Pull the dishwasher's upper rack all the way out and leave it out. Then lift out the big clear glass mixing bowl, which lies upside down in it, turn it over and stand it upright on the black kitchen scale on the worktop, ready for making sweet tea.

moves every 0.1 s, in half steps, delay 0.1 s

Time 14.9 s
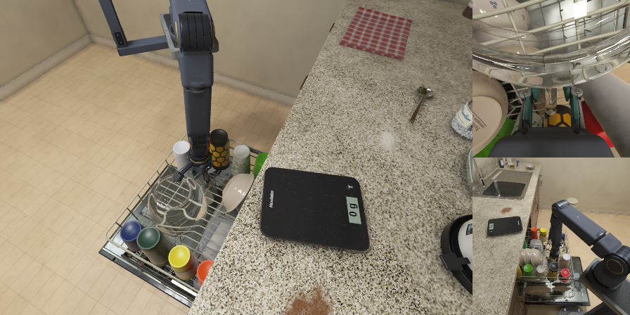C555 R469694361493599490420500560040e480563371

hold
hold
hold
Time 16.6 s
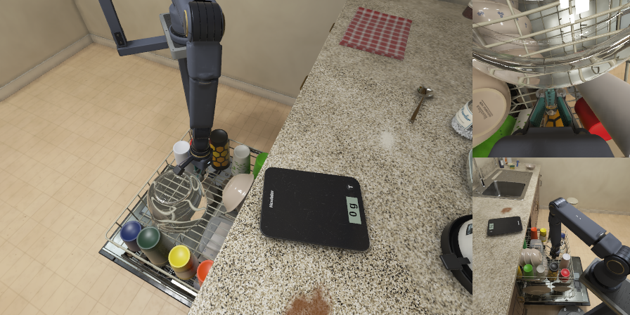C555 R469686362488598484420500560000e485559373

R500384497
R500378497
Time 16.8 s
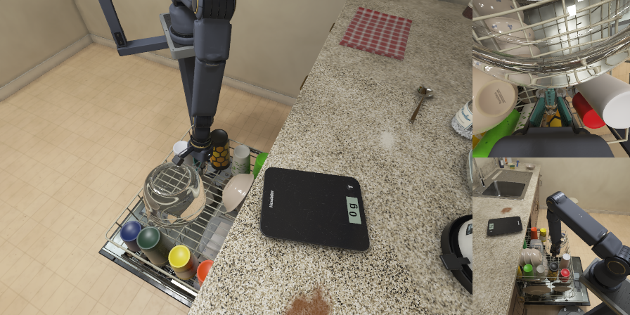C555 R469675361486597481420500560000e490550377

R501374496496504504500
R514376488496514504500
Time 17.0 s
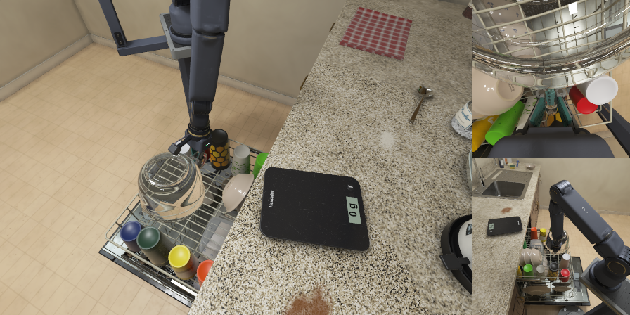C555 R469662362485597481420500561000e489537381

R526382481493526504500
R546394471493542504500
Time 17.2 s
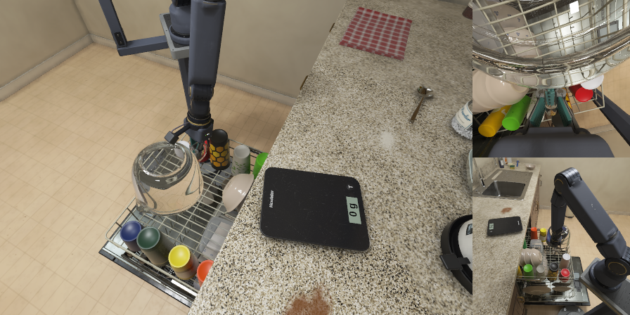C555 R471650361484597483425499566000e489525388

R561404464495554506500e589478580
R569416461495558506500e592502569
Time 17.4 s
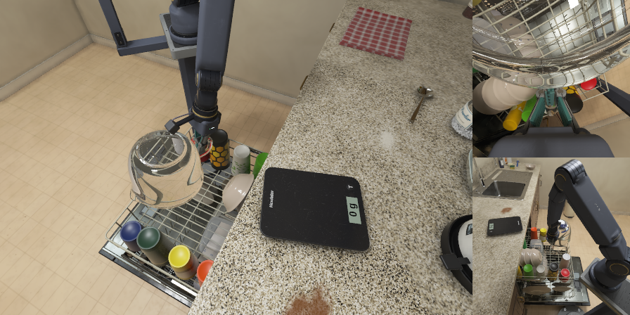C555 R476639358480597487439498580000e494518397

R568426459493556504500e575516551
R558432458493556504500
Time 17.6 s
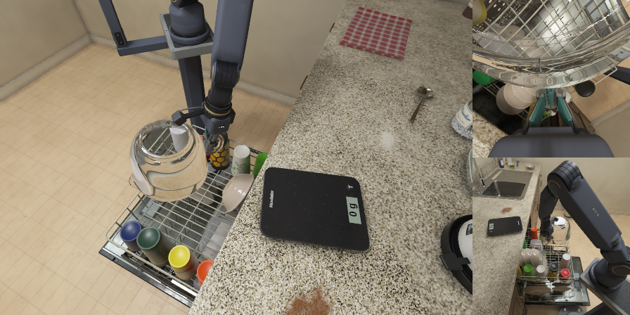C555 R484631353477597492460498591000e503518404

R549436456495558506500
R541440453496558507500
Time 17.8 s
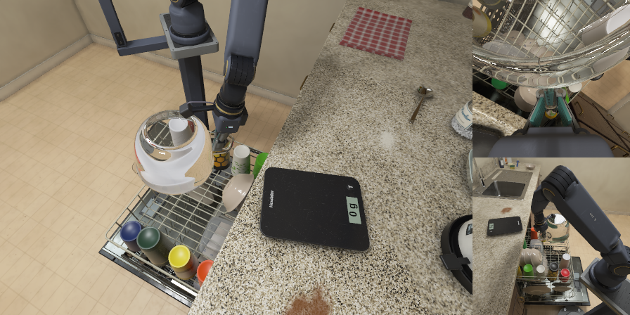C555 R490624349477597497482499598000e508520407

R532444454499558507500
R525448455499558507500
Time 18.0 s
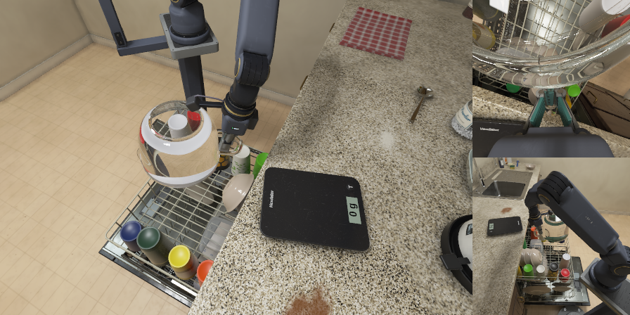C555 R495618344476597502505499600000e511523406

R520452455499558507500
R517456458499558507500
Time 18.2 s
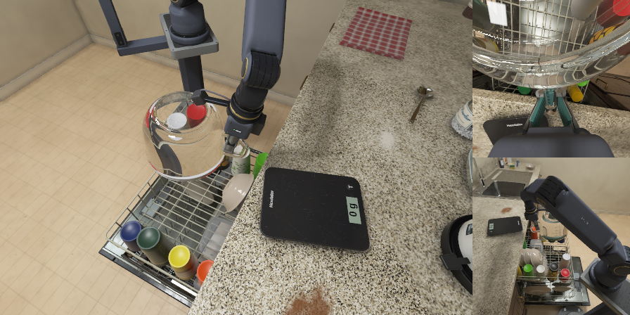C555 R498613339477597508528499596000e511526403

R513460463500558506500
R510464468502558507500e489542459
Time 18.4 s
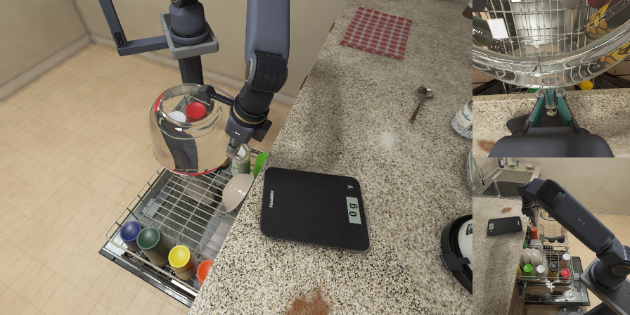C555 R500609334479597513549499587000e510530399

R507468471503558506500
R505476477503558506500
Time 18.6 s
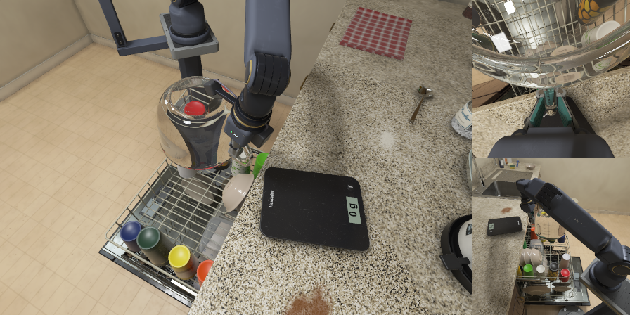C555 R501605331482597517568500573000e509534395

R502480483504558504500
R501484490506558503500
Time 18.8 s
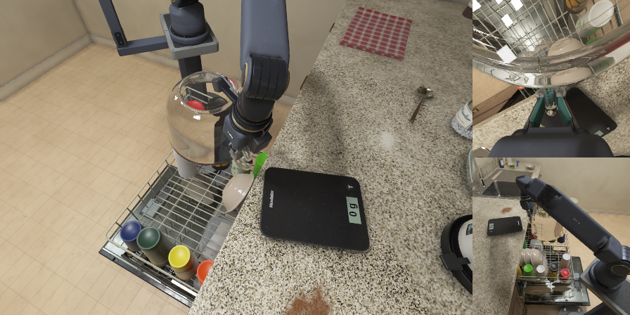C555 R502604328487597520583500555000e506537391

R498488496507560504500
R497494503507560504500
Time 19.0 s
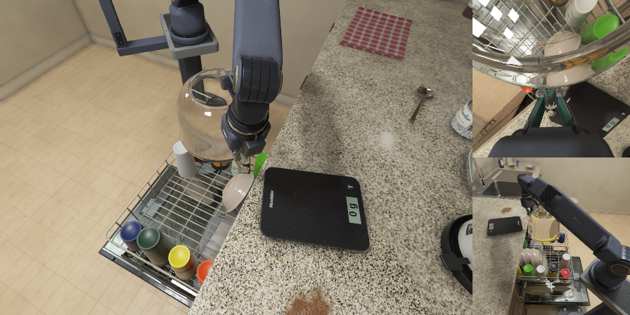C555 R502603327492597522594499534000e504538389

R499496507509558503500
R501496514507558501500e500504497
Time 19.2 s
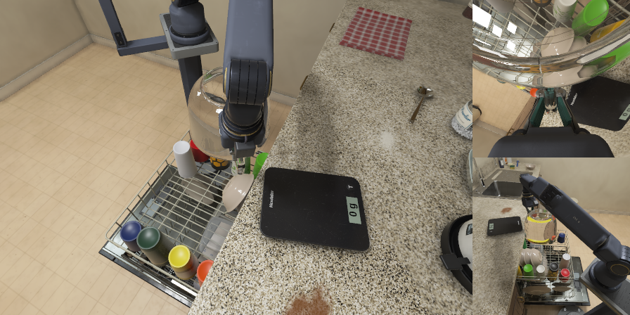C555 R502603327498597523599500511000e502538388

R501496520508558500500
R505496527511556500500
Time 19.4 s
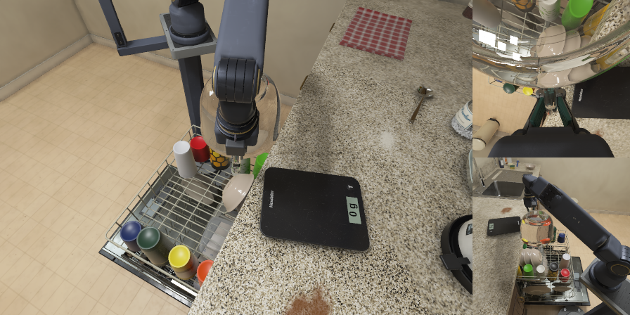C555 R502603328503597523599499488000e503537389

R507496531513556501500
R513496539511558500500
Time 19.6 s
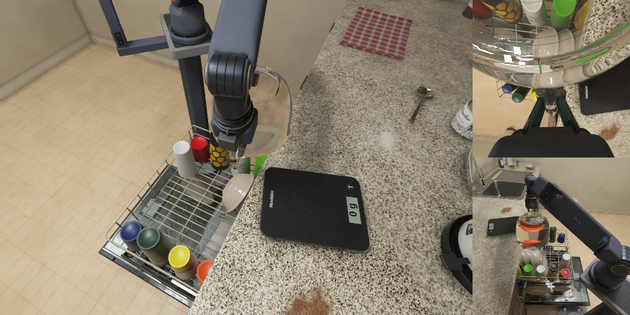C555 R503603331508597522594500466000e505535391

R519496545508558497500
R527496550508558494500e524472544
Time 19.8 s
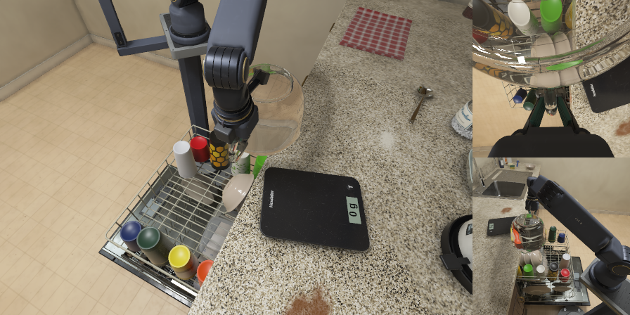C555 R504604336512597520583501445000e507532395

R536496555508558494500
R546496559510554495500
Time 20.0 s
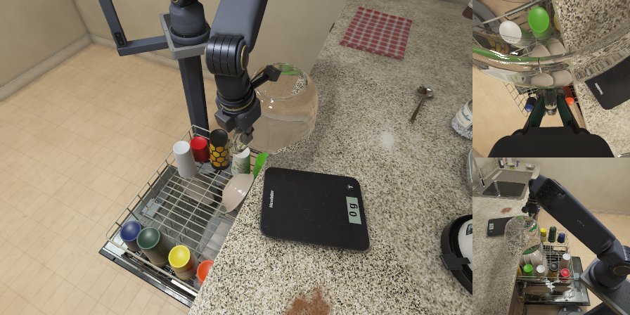C555 R508604341517597516568500427000e511528401

R553500560508548494500
R549512551507538493500
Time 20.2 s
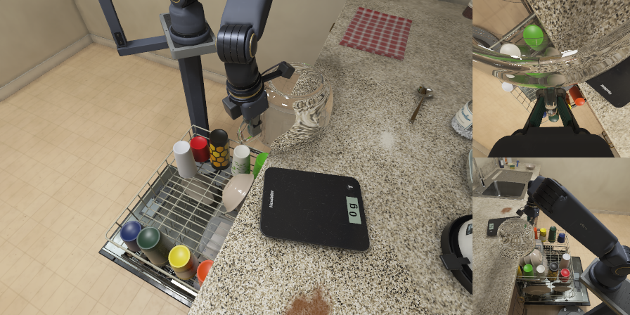C555 R513605348519597512551501414000e515525408

R540524540507528493500
R522526520503514497500
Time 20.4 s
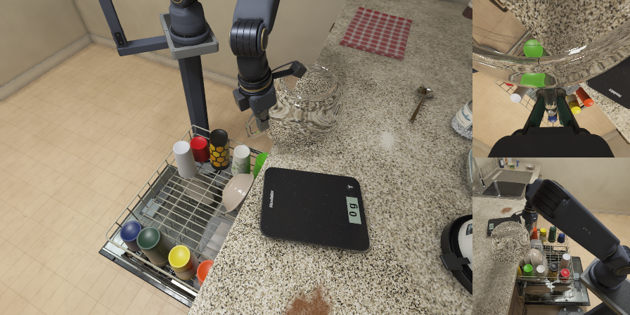C555 R518608353521597509539501408000e518524415

R510522507500502500500
R501514501500498503500e511514502
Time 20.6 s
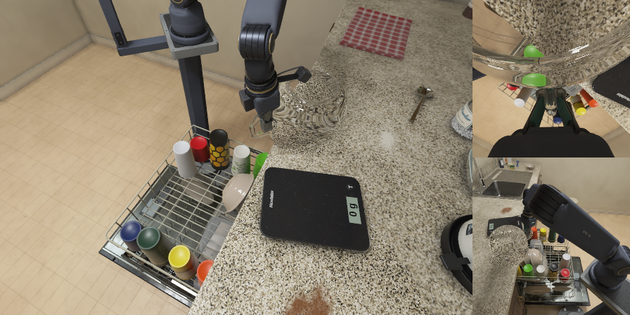C555 R520611355518598508535501406000e521525417

R500506500499498501500
R499504499
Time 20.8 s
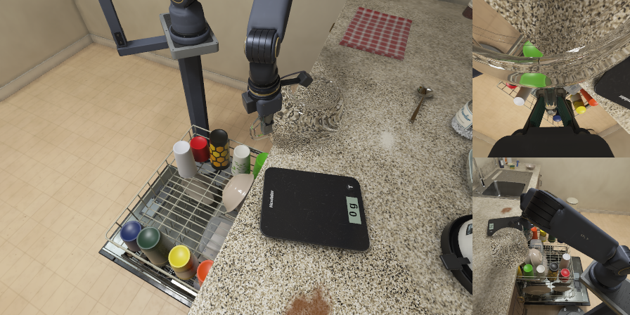C555 R520613355514599507535502406000e523527418

R499506499501500493500
hold
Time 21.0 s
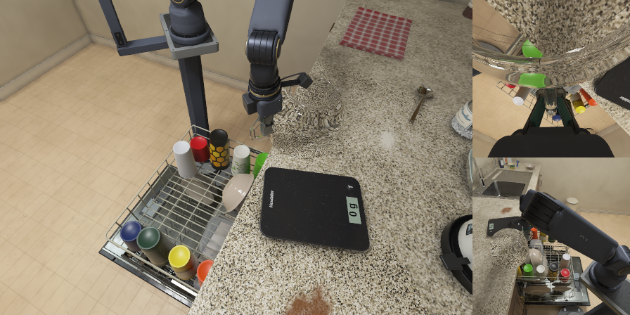C555 R520614355514599507536501407000e524528419

hold
R500492500503500497500
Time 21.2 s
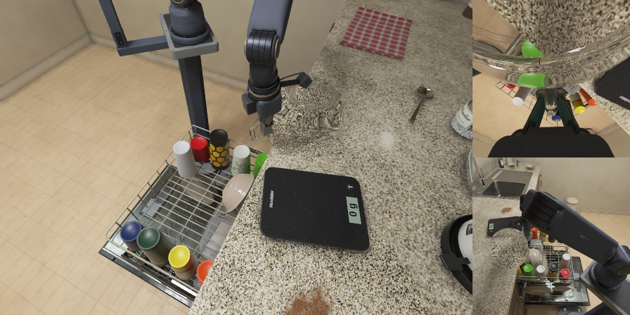C555 R520614355514599506536501407000e523528419

hold
hold
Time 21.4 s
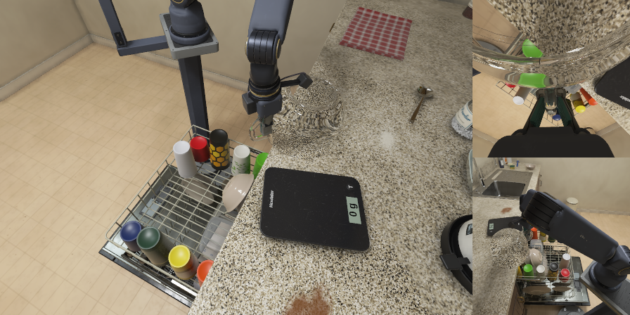C555 R520614355513599507536501407000e524528419

hold
R500494500
R500492500503500497500
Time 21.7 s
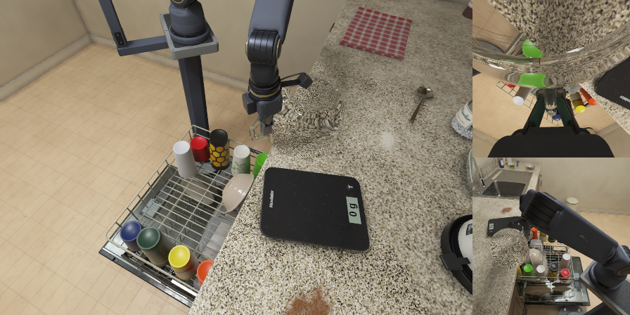C555 R520614355513599507536501407000e524528419

hold
hold
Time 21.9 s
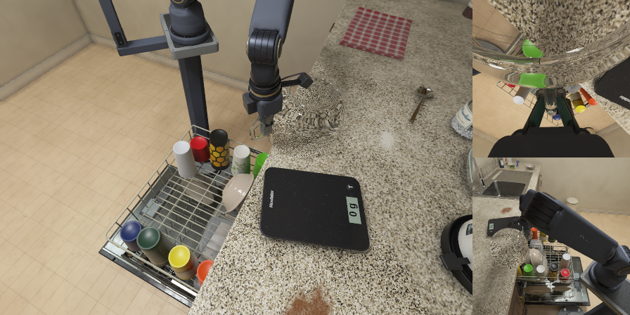C555 R520614355513599507536502407000e524528419

R499494501503500494500
hold
